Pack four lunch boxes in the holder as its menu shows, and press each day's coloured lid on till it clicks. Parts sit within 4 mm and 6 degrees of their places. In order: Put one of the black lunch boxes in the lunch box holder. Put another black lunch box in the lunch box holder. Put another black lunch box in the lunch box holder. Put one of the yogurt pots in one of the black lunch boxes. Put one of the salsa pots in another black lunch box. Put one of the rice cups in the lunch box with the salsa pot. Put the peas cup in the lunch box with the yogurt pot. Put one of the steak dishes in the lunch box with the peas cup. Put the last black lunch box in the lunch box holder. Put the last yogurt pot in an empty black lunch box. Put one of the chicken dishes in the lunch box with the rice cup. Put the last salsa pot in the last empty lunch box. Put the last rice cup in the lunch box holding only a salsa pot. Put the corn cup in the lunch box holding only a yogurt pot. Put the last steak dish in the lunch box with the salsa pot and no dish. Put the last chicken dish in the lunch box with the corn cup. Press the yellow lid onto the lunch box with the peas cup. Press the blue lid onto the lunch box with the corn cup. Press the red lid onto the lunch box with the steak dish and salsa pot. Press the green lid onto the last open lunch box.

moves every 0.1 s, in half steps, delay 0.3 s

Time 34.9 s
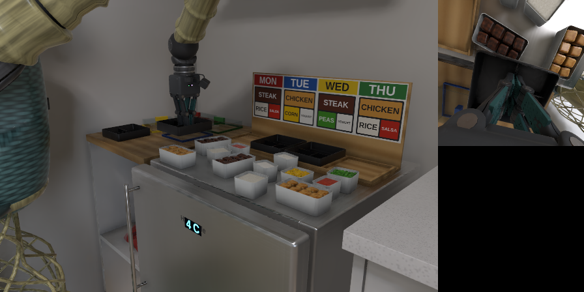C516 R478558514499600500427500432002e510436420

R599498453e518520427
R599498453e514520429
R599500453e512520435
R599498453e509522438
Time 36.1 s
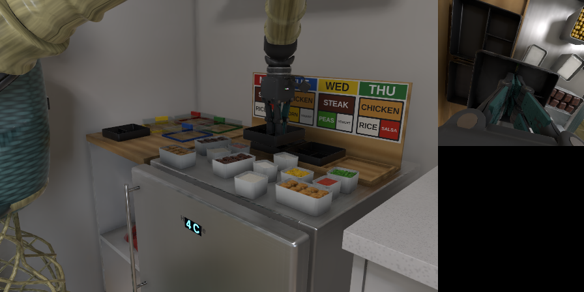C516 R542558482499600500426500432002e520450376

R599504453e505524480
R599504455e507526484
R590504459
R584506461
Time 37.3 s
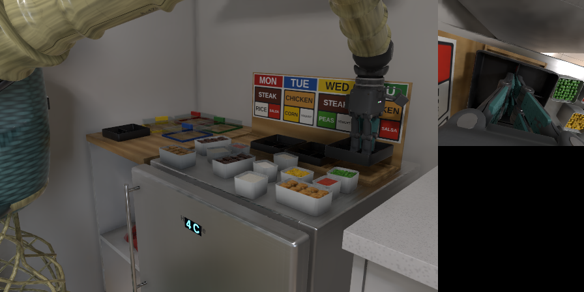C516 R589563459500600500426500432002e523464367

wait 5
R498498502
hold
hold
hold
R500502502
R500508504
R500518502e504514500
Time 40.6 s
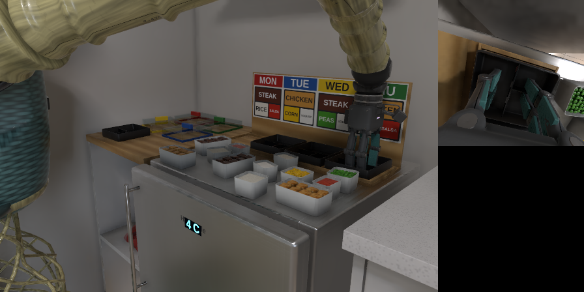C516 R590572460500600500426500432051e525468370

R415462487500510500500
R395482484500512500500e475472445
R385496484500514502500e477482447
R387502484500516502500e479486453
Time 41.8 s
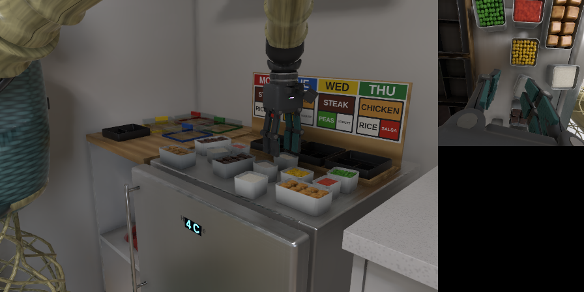C516 R536559452501600500412501452051e512454344

R486504499
hold
R498500500
R498500500
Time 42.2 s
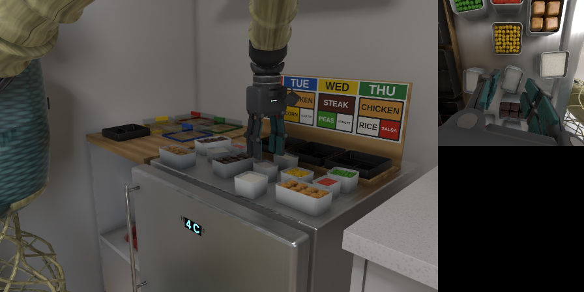C516 R528560451501600500410501456051e511453342

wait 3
R502506500e502506500
R504516498500502500500e506512502
R504528498e508514506
R502534500e509512511
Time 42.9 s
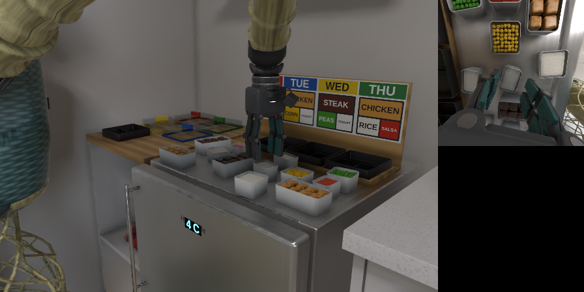C516 R528561451500600500410500456051e511453342

R500528502e508510508
R498518502e506506506
R498508500e502502502
Re500500500
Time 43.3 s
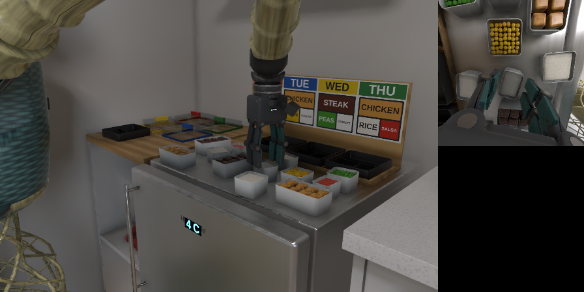C516 R528566451500600500410500456050e512456343

hold
hold
R500500500500500500488
hold
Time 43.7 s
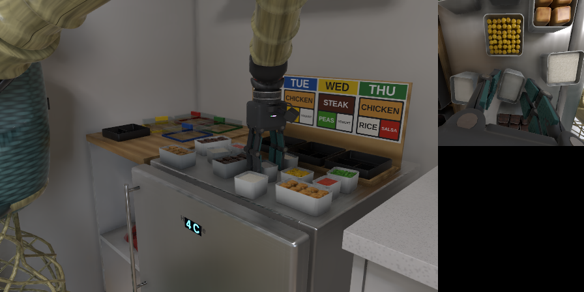C516 R528569451500600500410500456051e513456344

hold
hold
hold
hold
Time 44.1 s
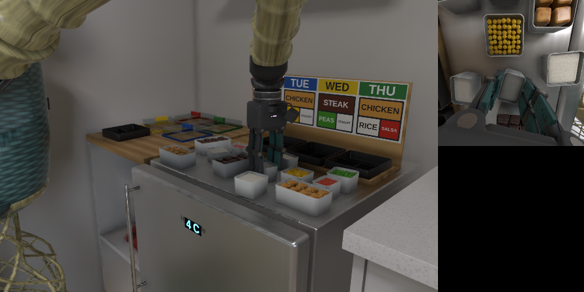C516 R528569451500600500410500456040e513456344

R498476502
R502450502500504500500
R510430509500512500500e486478491
R519424515498520500500e488474497
R531438520498528500500
R535462522500534500500
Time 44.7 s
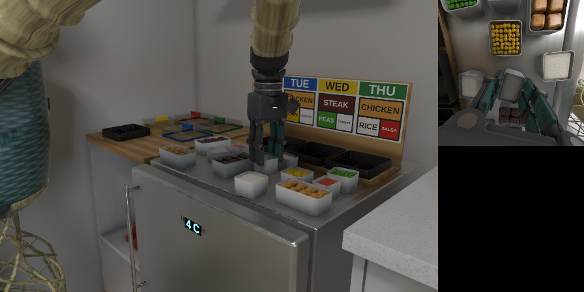C516 R529562451500600501409500459040e511454343

R537482524500536500500
R537494524500538500500
R539500524500538500500e510492535
R537502524500536500500e510496533
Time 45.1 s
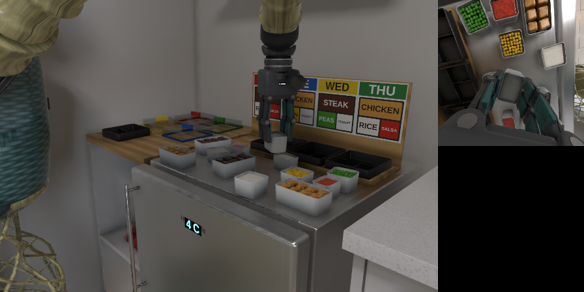C516 R535551454500600500403500476040e510449345

R537502522500536498500e510494535
R537502522500536498500e508494534
R537502524500536500500
R537504524500536500500
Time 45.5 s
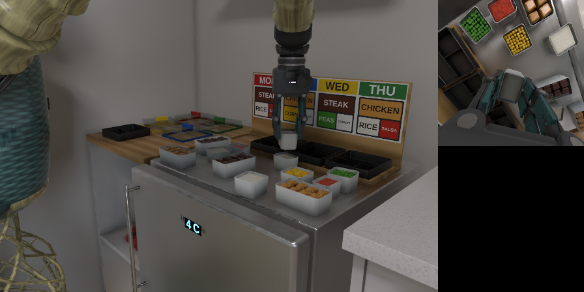C516 R543551459499600500400499503040e512447352

R537504524500536498500
R535504522500536498500
R537504522500536500500e510502533
R537504524502536500500
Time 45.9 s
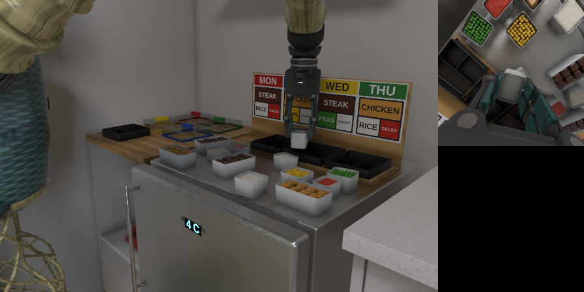C516 R552552465500600500406500534040e514445361

R535510522502534498500
R531510520500532498500
R525510517500526500500
R519512513500520500500
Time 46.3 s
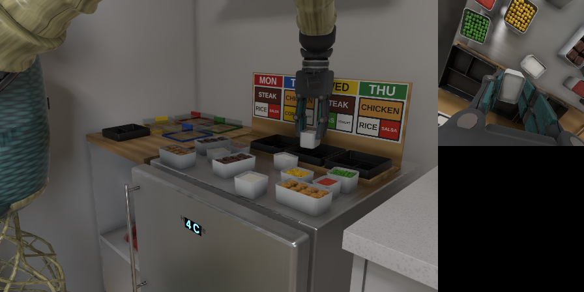C516 R559553469499600500417500555040e516445368

R514514509500514500500
R508512504500508498500e506508508
R502508502
R500504502
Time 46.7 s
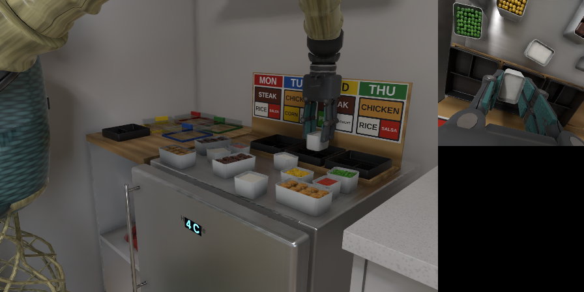C516 R566557473499600500430500572040e517445375

hold
hold
R500498500500502500500
hold
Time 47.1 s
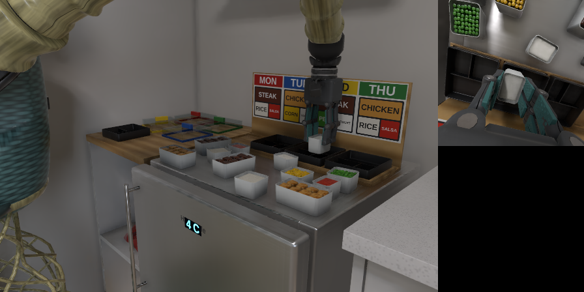C516 R566558473500600500432500573040e518447377

R498498500500500500500
hold
hold
R498504500
R498510500
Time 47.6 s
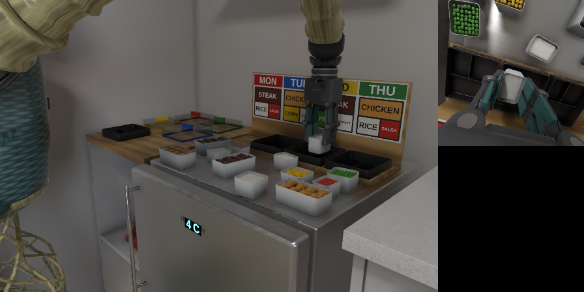C516 R566558473500600500432500573040e518447377

R498516500
R498520500
R498522500
R500520500
R500518502
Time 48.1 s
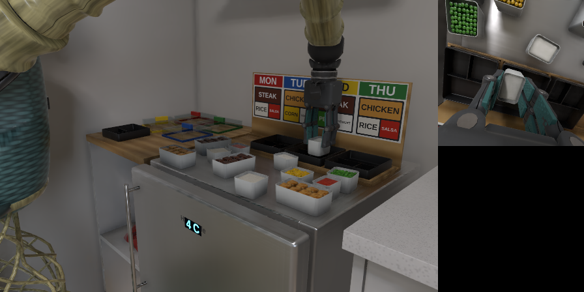C516 R566560473500600500432500573040e518447377

R498516502
R498510500
hold
R500500500500500500497
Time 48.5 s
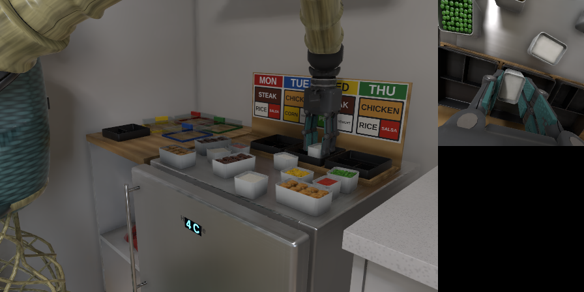C516 R566565473500600500432500573040e519449378

R500500500500500500496
R500500500500500500508
hold
hold
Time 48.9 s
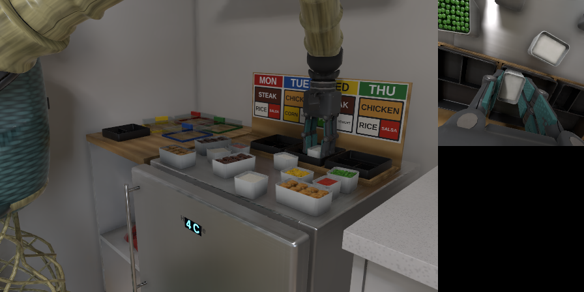C516 R566566473500600500432500573039e520449379

R498500500500500500511
hold
hold
R500498502
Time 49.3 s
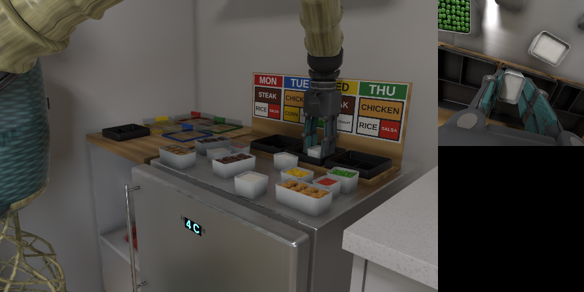C516 R566566473500600500432500573039e520449379

hold
hold
hold
R498480500e497498490
R498458496e491488481
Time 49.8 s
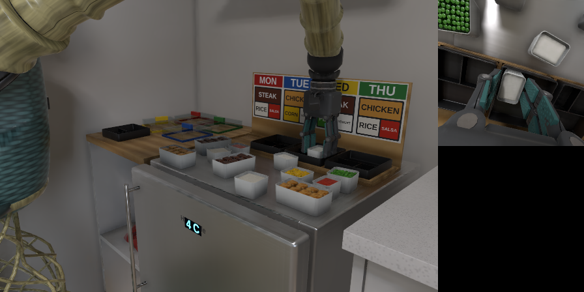C516 R566566473500600500432500573050e520449379

R494444472e484478459
R489446443e478476435
R485466415e475488410
R482490397e474502398
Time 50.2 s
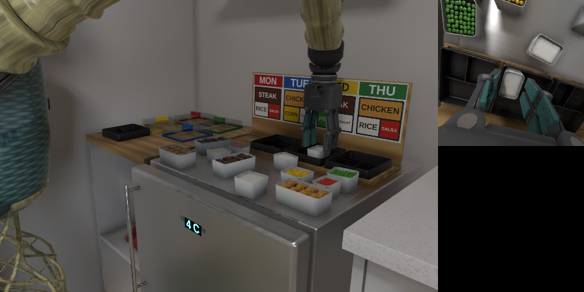C516 R566562473500600500432500573050e519448377

R480508389e472512392
R480514389e470518394
R480516395e469524400
R481516405e469526410
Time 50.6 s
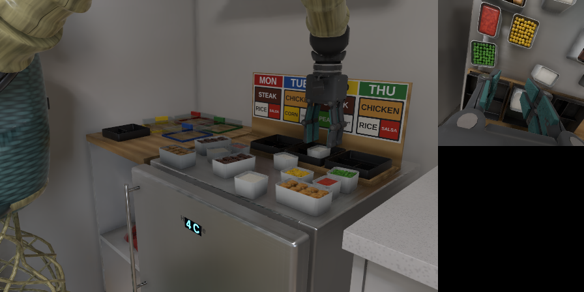C516 R563555453500600500432500573050e513445359

R484518423e474526426
R489516441
R492510462
R493506478
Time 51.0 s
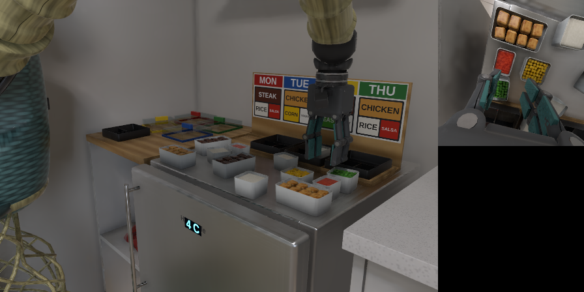C516 R559558431500600501432500573050e506450337

R497504488
hold
hold
hold
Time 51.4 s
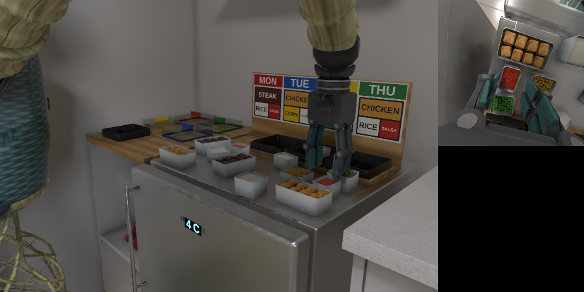C516 R557561424500600500432500573050e503454328

hold
R500508498
R502518496500498500500
R502528498
R500534500e510514505
